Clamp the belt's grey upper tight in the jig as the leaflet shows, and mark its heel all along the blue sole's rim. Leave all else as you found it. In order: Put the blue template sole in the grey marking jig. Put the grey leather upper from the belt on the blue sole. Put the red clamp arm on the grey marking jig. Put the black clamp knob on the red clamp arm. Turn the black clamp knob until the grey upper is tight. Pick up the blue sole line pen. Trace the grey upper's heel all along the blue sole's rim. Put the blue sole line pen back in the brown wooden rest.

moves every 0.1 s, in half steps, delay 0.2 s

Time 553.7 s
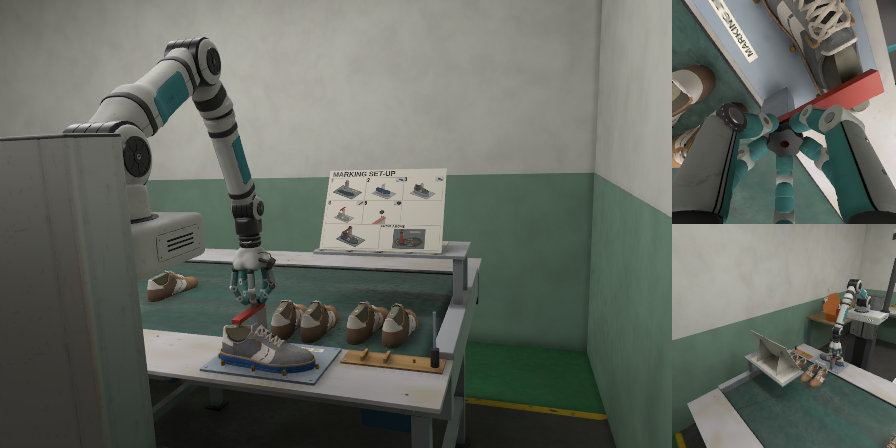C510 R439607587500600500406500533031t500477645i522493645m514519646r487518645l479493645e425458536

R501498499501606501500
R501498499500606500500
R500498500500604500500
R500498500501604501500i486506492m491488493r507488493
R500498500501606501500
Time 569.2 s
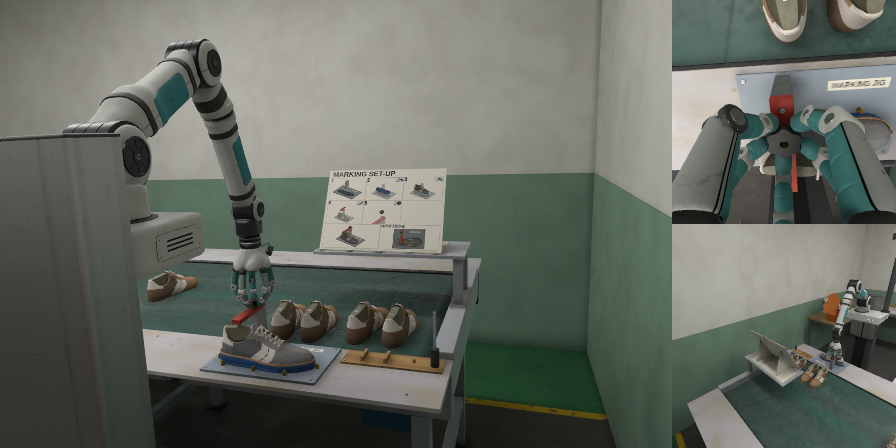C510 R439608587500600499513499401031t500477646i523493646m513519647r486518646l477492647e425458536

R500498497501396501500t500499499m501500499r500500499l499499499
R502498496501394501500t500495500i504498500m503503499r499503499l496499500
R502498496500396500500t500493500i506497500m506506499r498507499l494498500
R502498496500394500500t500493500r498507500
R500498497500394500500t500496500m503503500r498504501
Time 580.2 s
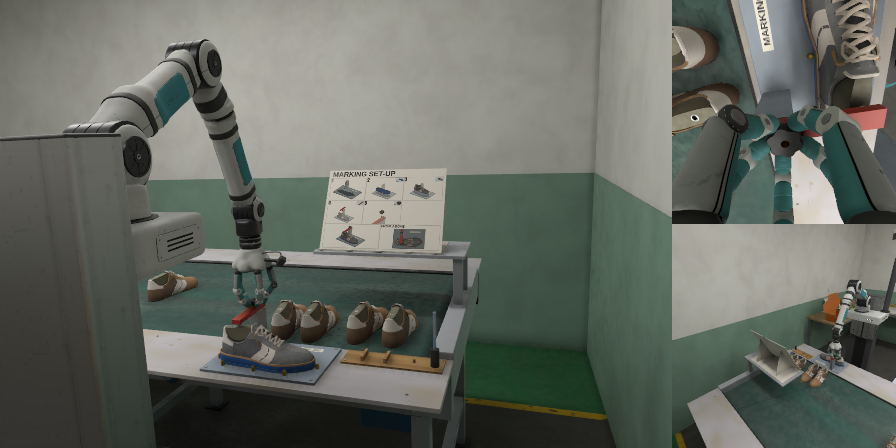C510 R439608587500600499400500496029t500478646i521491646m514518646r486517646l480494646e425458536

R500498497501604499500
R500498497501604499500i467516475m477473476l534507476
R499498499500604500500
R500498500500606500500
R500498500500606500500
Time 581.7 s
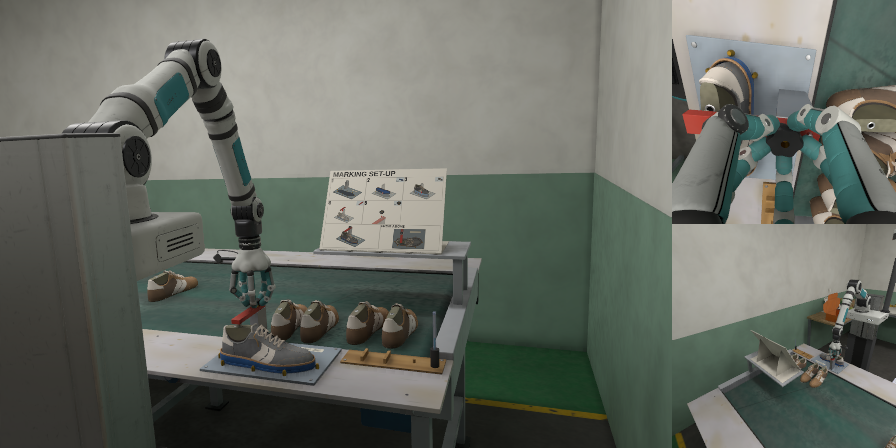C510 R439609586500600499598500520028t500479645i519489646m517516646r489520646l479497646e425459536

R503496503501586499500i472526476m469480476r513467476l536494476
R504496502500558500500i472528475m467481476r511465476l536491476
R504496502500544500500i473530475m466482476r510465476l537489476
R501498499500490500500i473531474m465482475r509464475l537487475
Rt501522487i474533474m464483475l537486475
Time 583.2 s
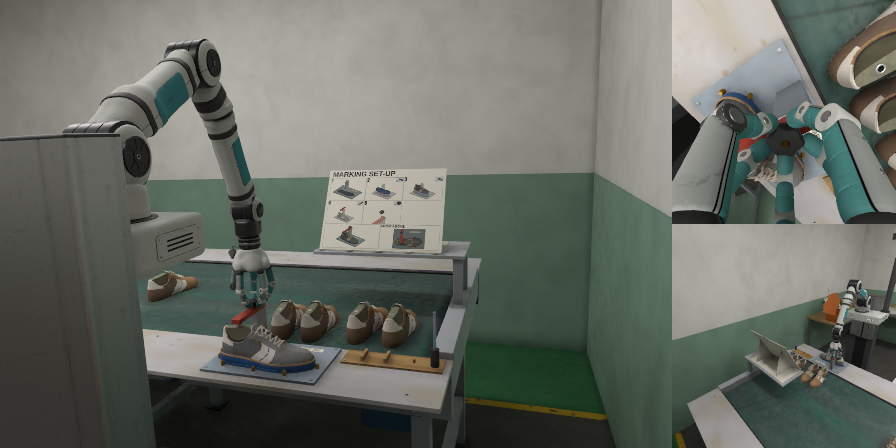C510 R439608586500600499598499478033t500477646i521488647m518518647r487520647l478497647e425458536

R501484499t500491500i509499499m503507499r495508499l492496500
R501478499t500487501i512500500m504511499r492510499l490494500
R500474497t500492502i509501501m502509501r493506501l492494501
R502478496r496502501
R501486499i502501501m499501501
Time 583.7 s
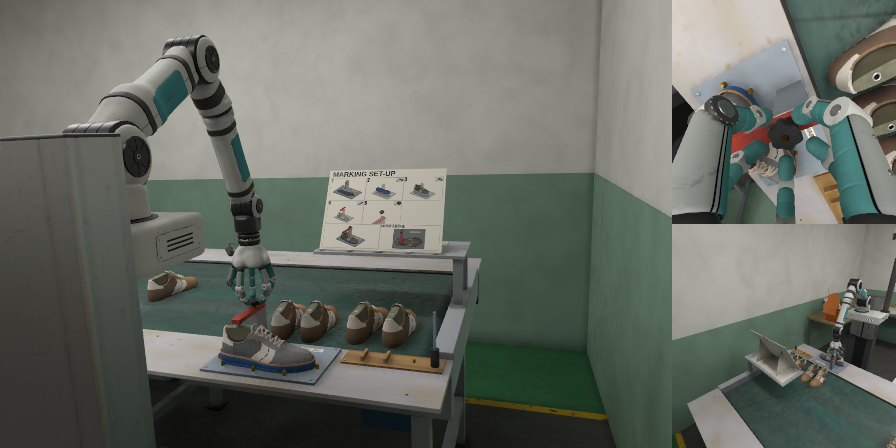C510 R439605586501600499599499485054t500465646i532488646m521527646r481529646l469492646e424456534

hold
Ri500501500r500499500
hold
R506490495t500503500i497502500m498498500r501497500l503500500
R520472490501502501500t500507500i494502500m496495500r504495500l506501500
R545458481501504501500t500510500i491503500m494492500r505492500l509503500
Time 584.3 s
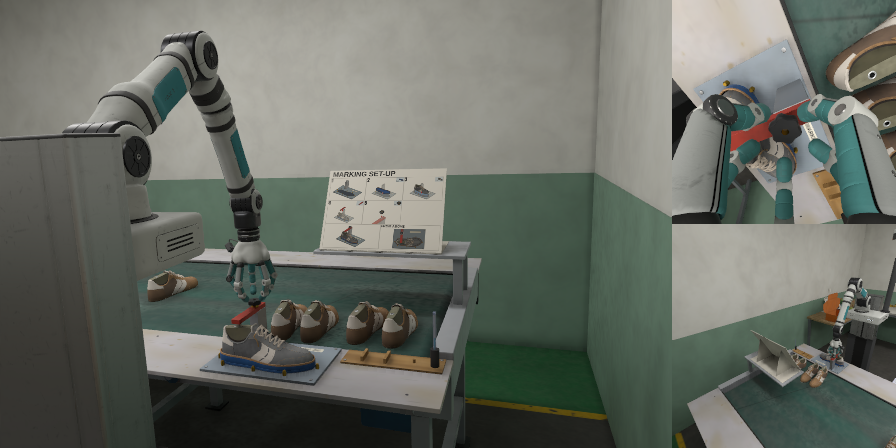C510 R439603587501600499599499485054t500465647i533489647m521528647r480529647l467490647e424454533

R582456469500504500500t500505500i495502500m497495500r503495500l505502500
R611464459500504500500t500505500i494502500m497495500r503495500l505502500
R627472453500506500500t500502499i497501499m498497499r502497499l503501499
R630480453500506500500t500510496i487504494m492489494r508489494l513504494
R628488451500506500500t500502500i498501500m498498500r502498500l502500500
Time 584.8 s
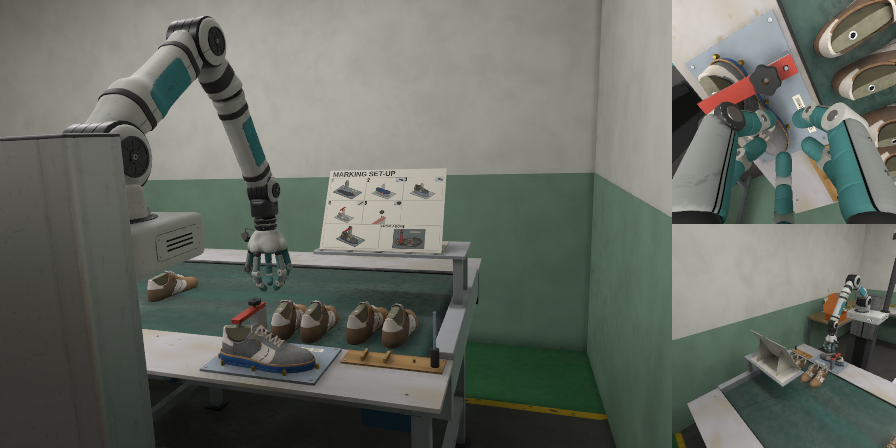C510 R455595581500600500598500482037t500474647i526492647m516521647r484522647l474492647e432449526

R630494450500506500500t500504499i494502498m496495498r504495498l505502498
R631498451499506499500t500496502i505498503m503504503r497504503l495498503
R631500451499506499500t500498501i503499502r498502502l497499502
R628504451499506499500i503499502m502503502r498503502l497499502
R630506453501506499500
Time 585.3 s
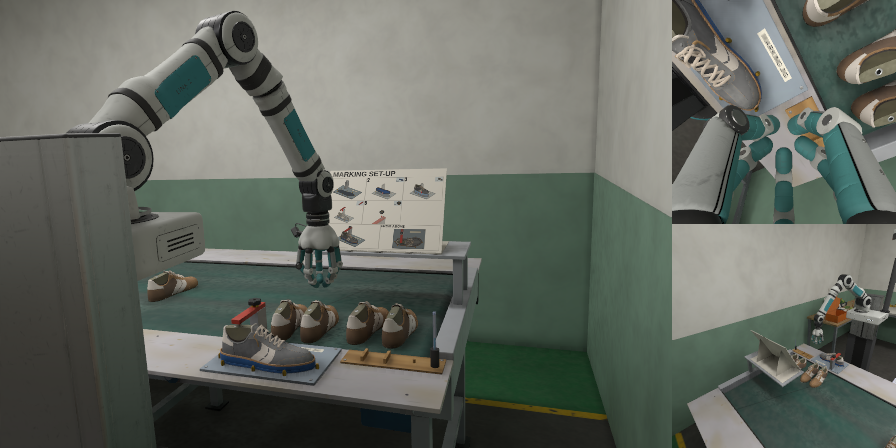C510 R489592569499600500597501477024t500479645i519494645m511515645r488516645l481494645e449451518

R630508453501506499500
R628510451500506497500
R627514453499506499500
R626520454499506499500
R620526457501506499500
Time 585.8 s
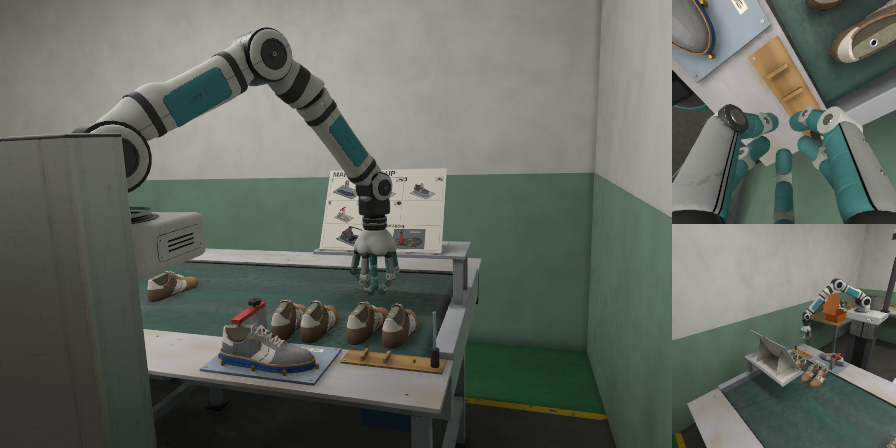C510 R528594555499600500596501471030t500477647i522493647m514518647r487518647l478493647e469465509

R603530461501504499500
R571530471
R539526484500502497500
R513512494
hold
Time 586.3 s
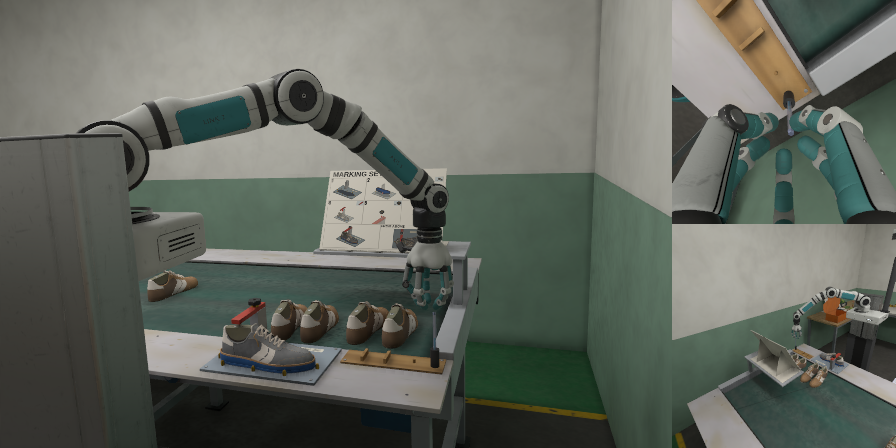C510 R554602545499600500595502468030t500477647i522493647m514518647r487518647l478493647e480484504

hold
R497498500
R499506501
R496524504
R493544504499500499500
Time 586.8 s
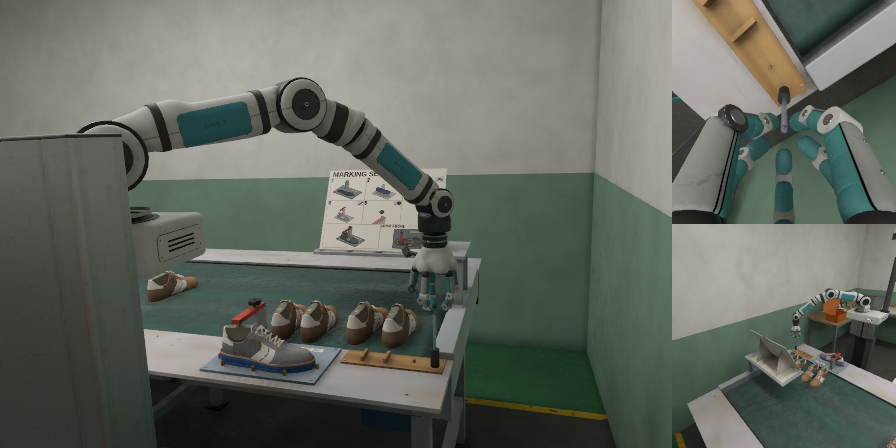C510 R555603545500600500594501467030t500477647i522493647m514518647r487518647l478493647e480485504

R496556501
R496560498t500503500i497501500m498497500r502497500l503501500
R497554497t500505500i495502500m497495500r503496500l505502500
R499538499t500505500i495502500r503496500
R497518500t500502499i496501498m497497498r502497498l503501498
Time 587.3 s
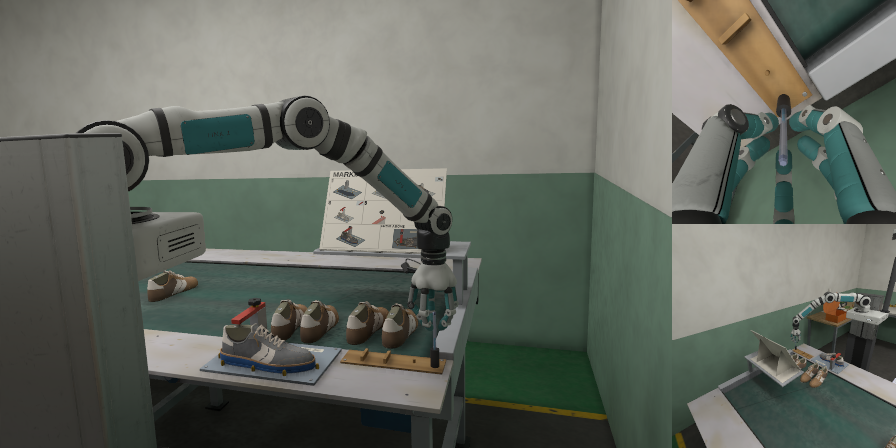C510 R555617546500600500594500467028t500478647i521493647m513517647r487518647l479493647e482497506

R497502500t500505498i492503496m495493496r505493496l508502496
Rt500501500i499500500m499499500r501499500l501500500
Rt500503499i496501498m497496498r503497498l504501499
Rt500499501i502499502m501502502r499502502l498499502
Rt500503501i498501501m499498501r501498501l502501501
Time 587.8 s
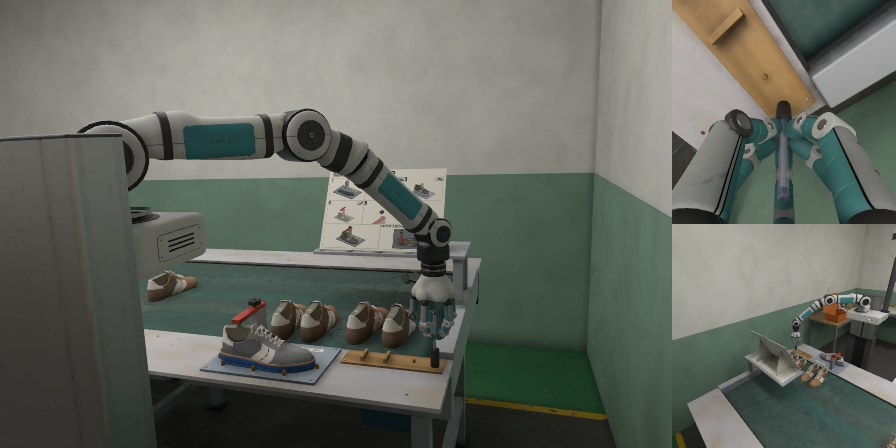C510 R555621546500600500594500467013t500484645i513496645m508511645r492511645l486495644e482499506

Rm499499502
Rt500504501i496501501m498497501r502497501l503501501
Rt500505500i495501500m497496500r503496500l504501500
Rt500505500i495502500m496495500r503496500l505501500
Rt500506500i494502500m495494501r504495500l505502500
Rt500507499i492503501m495493501r505494501l506502499
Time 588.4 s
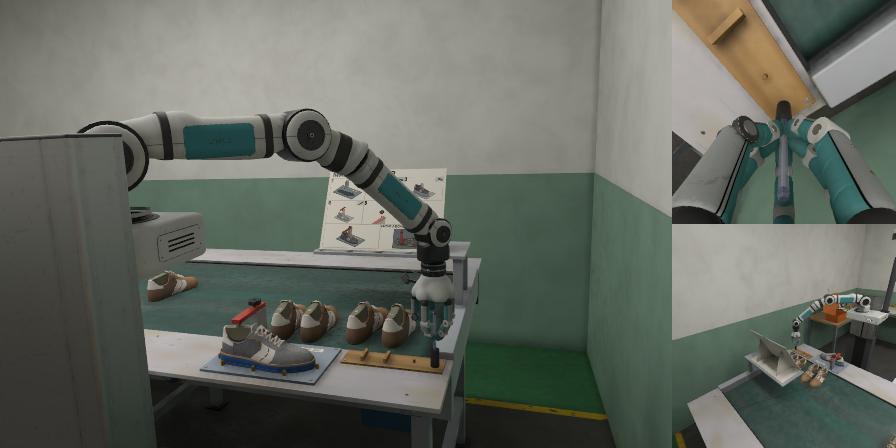C510 R555621546500600500594500467008t500488647i512496648m507509648r493510647l488496647e482499506

Rt500503498i492502500m497495497r502497498l503501498
Rt500507495i491503493m493490491r506492493l508502495
Rt500510492i486504487m490486486r509488488l513504491
Rt500512492i484505486m490485486r510486488l515505490
Rt500511494i484505488m490485488r510487490
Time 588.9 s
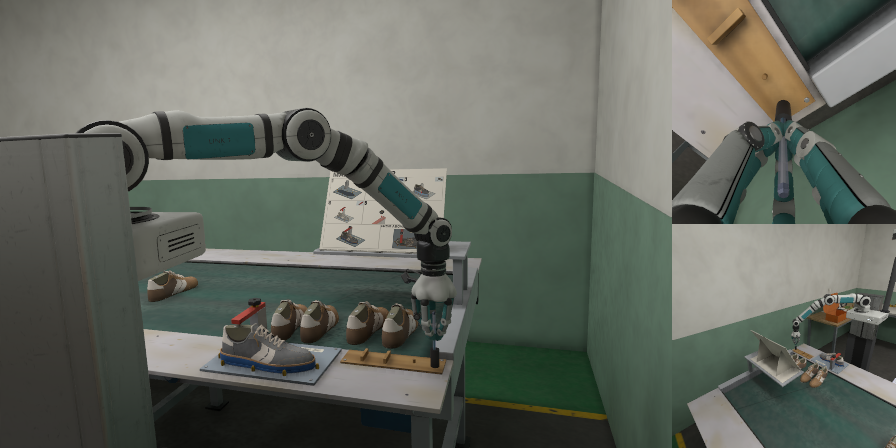C510 R555621546500600500594500467004t500490648i509497650m505508649r494508648l490496647e482499506

Ri484504490r509488491l513505492
hold
hold
hold
hold
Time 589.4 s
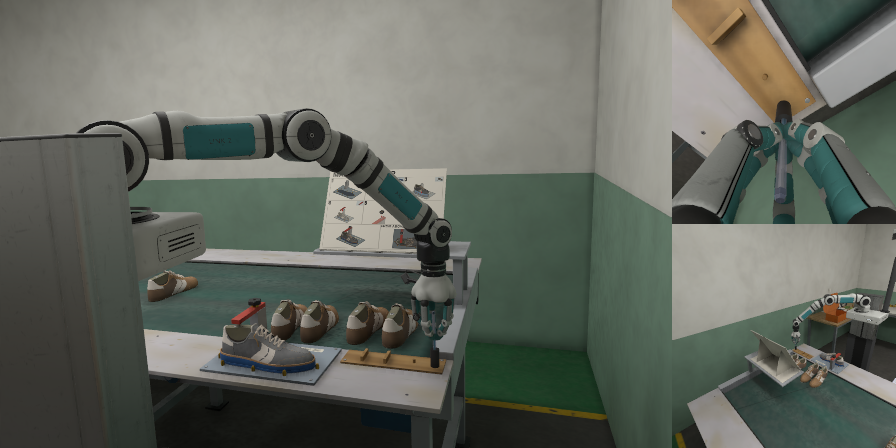C510 R555621546500600500594500467003t500490647i509497647m505508648r494508647l491497647e482499506

R494496500
hold
hold
hold
R497470500
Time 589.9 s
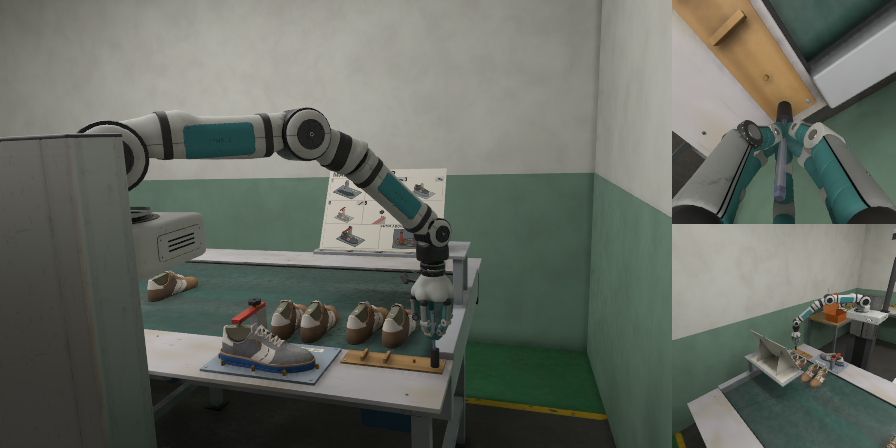C510 R554621546500600500594500467003t500490647i509497647m505508648r494508647l491496647e482498506

R496436498
R487398501
R470384506
R430400518
R390434527i483503489m491485489l512506492
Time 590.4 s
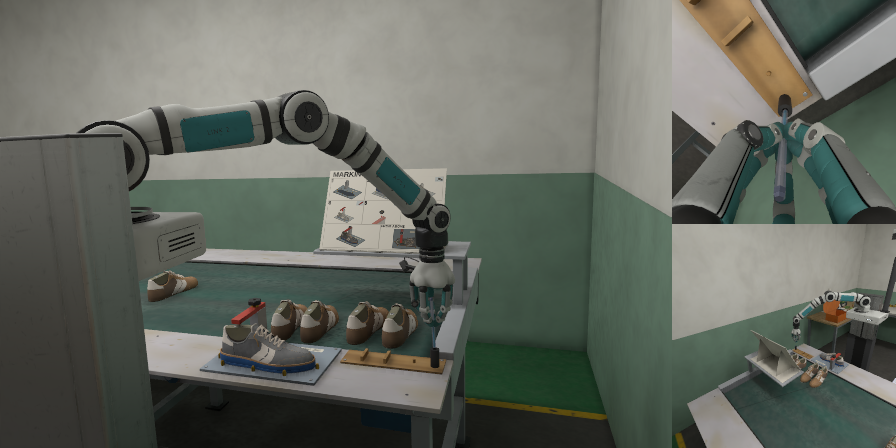C510 R554609546500600500594500467003t500490647i509498647m505508648r494507647l491496647e480487505

R367462534
R361474534
R360480533
R360480533
R361482534i484505490
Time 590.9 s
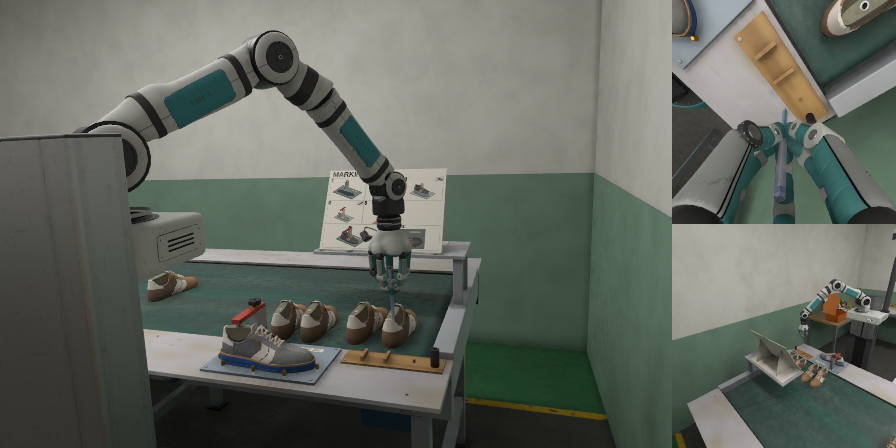C510 R526593553501600500594499467003t500490647i509498648m505508648r495508647l491497646e466460509

R359482535
R356482538496500498500
R353482544489498494500
R349484550484496488500
R344486554478496482500
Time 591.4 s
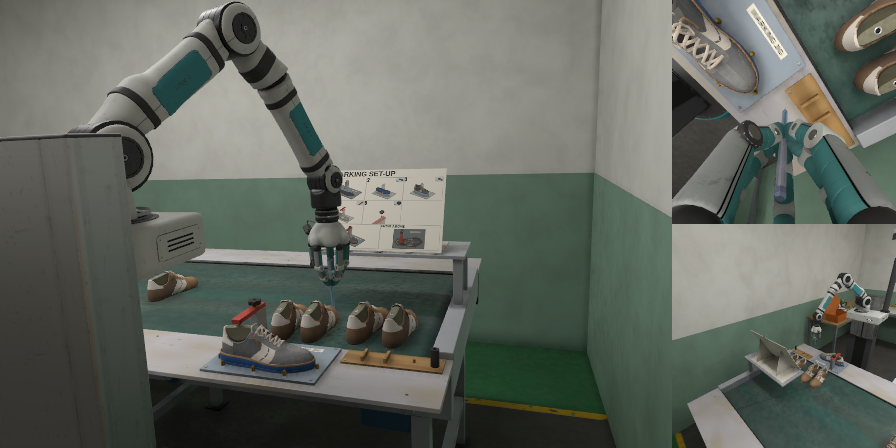C510 R485588564503600498594497467003t500491647i509497647m505507648r495508647l491497646e442445516

R341490557473496479500
R343492559473496479500
R346496559473496479500
R350504558473496479500
R364530555473496482500
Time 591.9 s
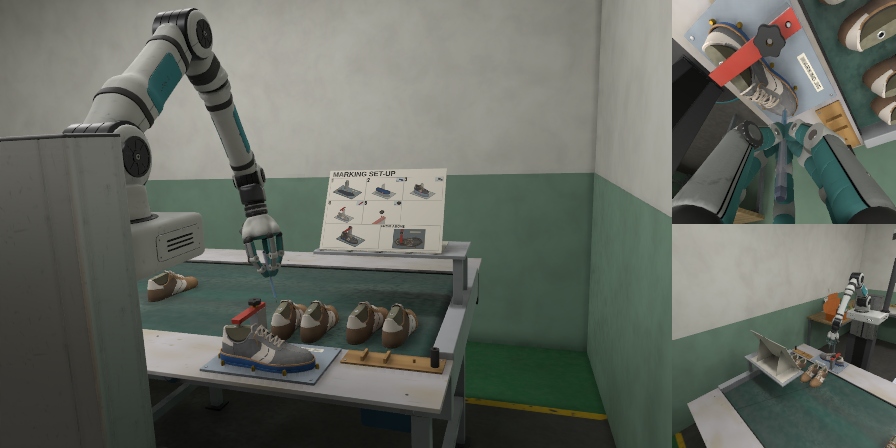C510 R448585577519596479593476473003t500491647i509498648m505508648r495508647l491497646e421446528

R381556551474498483500
R430584530477498483500
R485604508478496485500
R523608490479496486500
R538588479482498486500i483504489l511506493
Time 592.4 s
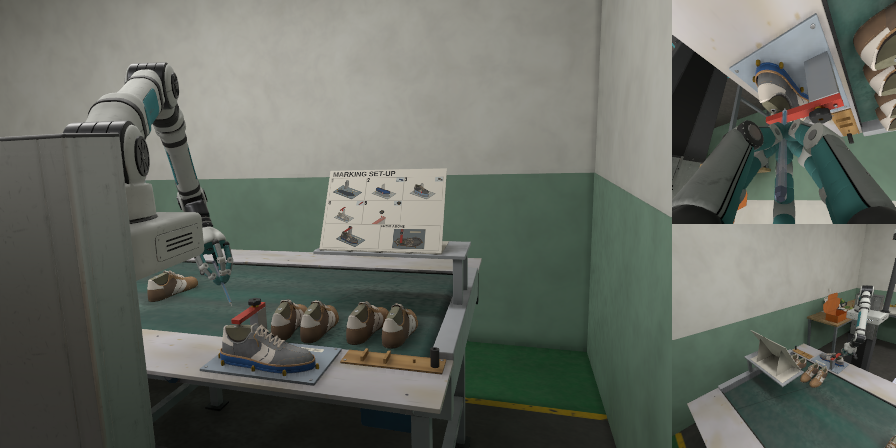C510 R416598591538581456586452486003t500491647i509498648m505508648r495508647l491497646e398479548

R538560474486498488500
R532538476490498492500
R522522483494498497500
hold
hold
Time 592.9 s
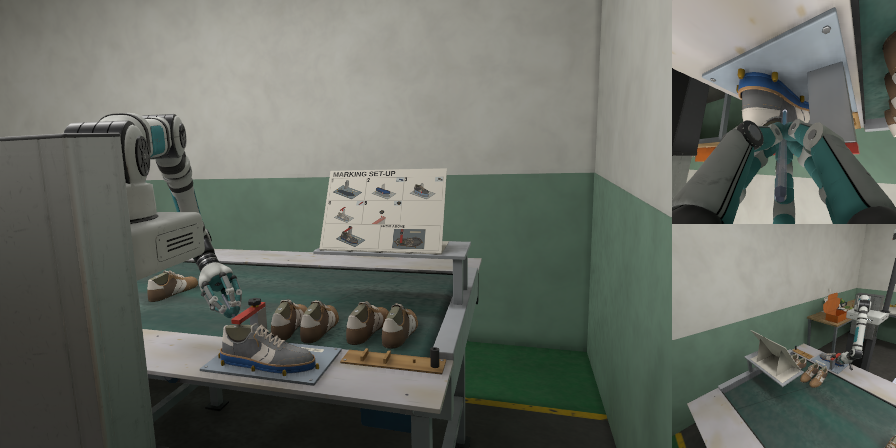C510 R424617586547570446581442496003t500491647i509498647m505508648r495508647l491497646e399497551

hold
hold
hold
hold
R504498496
hold
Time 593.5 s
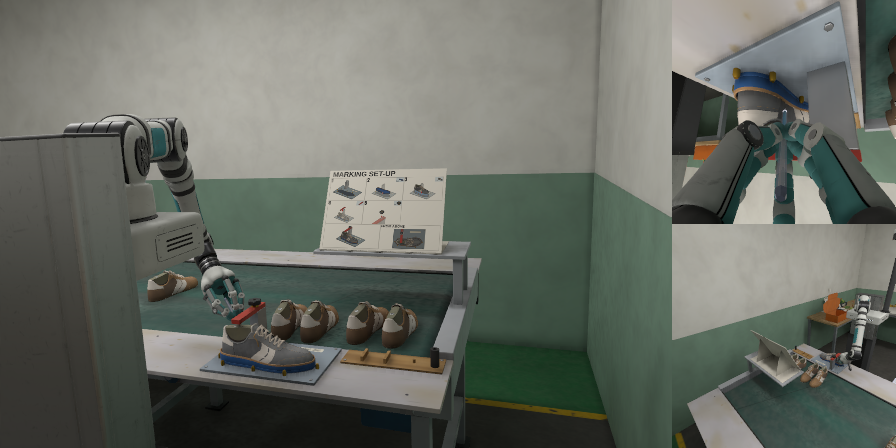C510 R425617585547569446581442496003t500491647i509498648m505508648r495508647l491497646e399497551

hold
hold
R501508489
R500516479i482505488m492485490l511505494
R498514477
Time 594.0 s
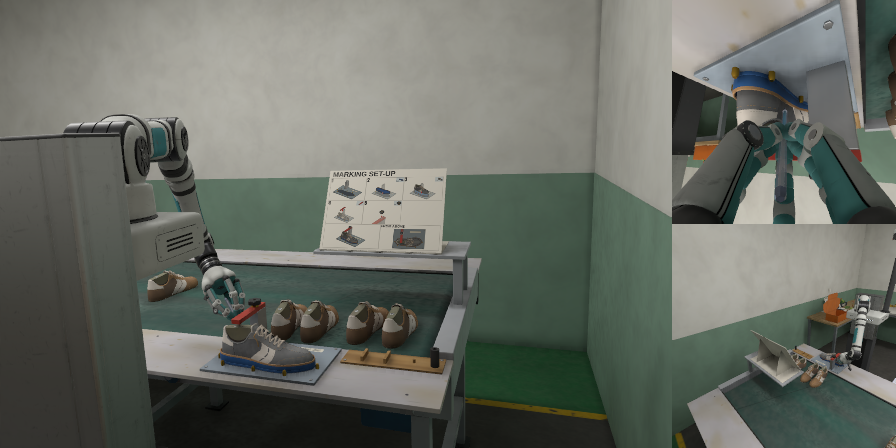C510 R425617585547569446581442496003t500491647i509498647m505508648r495508647l491497646e399497551

R495504486
R488500492499498499500
R480500499499496499500
R474500502500492500500
R475498499501488501500i484504490l511506493
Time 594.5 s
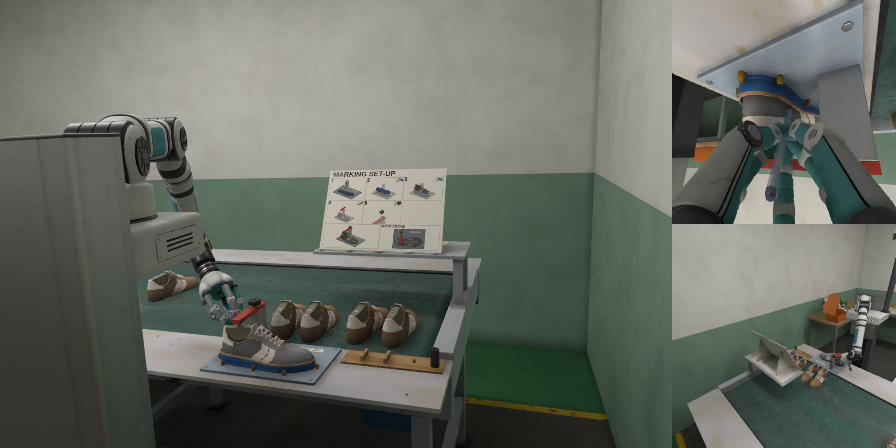C510 R423620582548569446581441498003t500490647i509498647m505507648r494508647l490497647e397498551

R475496496501486501500
R475494493503484503500
R475496490501478504500
R477496486500472506500
R477496483497468506500
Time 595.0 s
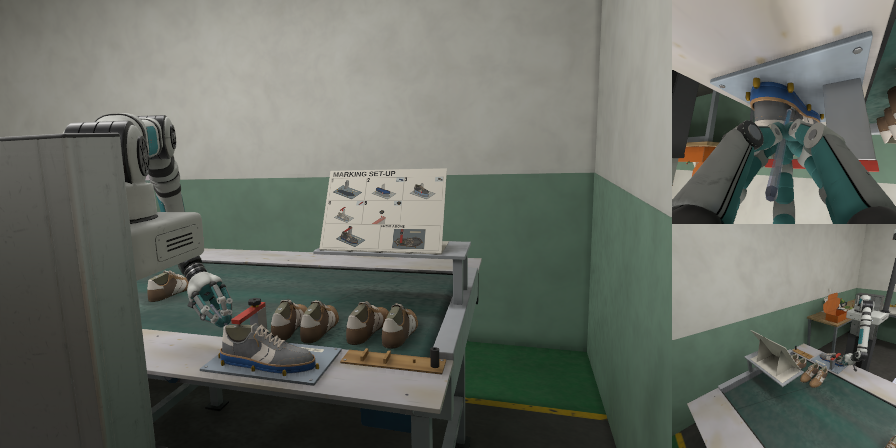C510 R416620582554570453581442507003t500490647i509498647m505507648r495508647l490497647e391494550

R477496480497466506500
R478496479497466506500
R483496478497464506500
R486498475496464504500
R484496474497464503500
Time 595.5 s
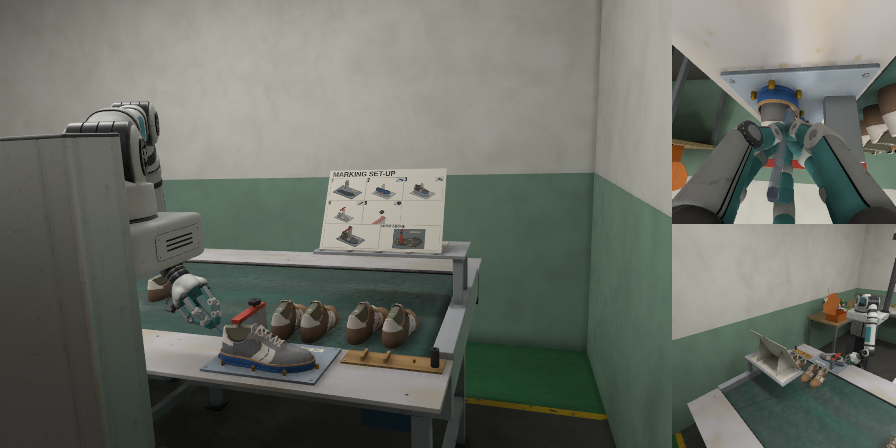C510 R410619578562572469578447533003t500490647i509498647m505508648r495508647l490497647e383485547

R486496472497462503500
R489496473497462503500
R490498471496464501500
R493498471496464501500
R496496471497464503500
